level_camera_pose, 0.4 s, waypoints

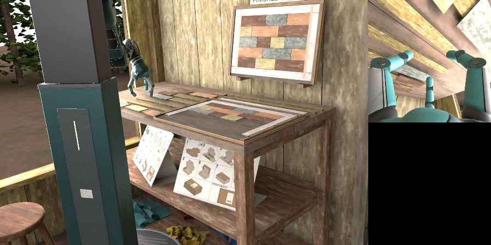R -238 393 1871, 1 97 23, -76 -14 63, 80, tips 0 -48 152, 42 24 152, -42 24 153. Base. Camera 452, -2 29 96, 100 8 0
R441598718501597523424486563080t500500500i500500500m500500500 B500500500

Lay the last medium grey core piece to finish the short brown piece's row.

R417602711500600501405499531081
